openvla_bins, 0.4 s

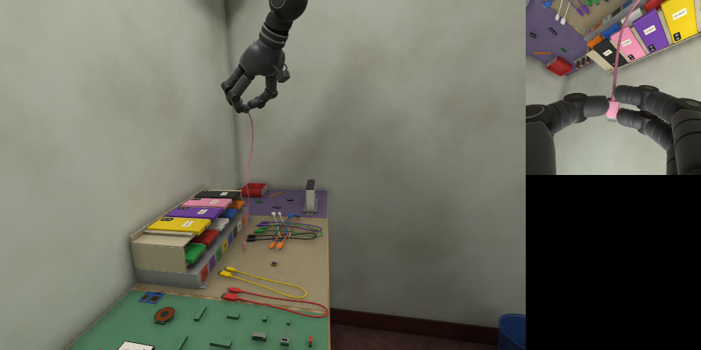R -47 -179 686, -37 63 68, -79 18 -59, 6, tips 0 -16 158, 15 10 160, -15 15 161. Base. Camera 1200, -5 -97 -23

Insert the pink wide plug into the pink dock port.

166 92 110 139 170 142 0 128 128 128 128 128 128 128 128 128 128 128 128
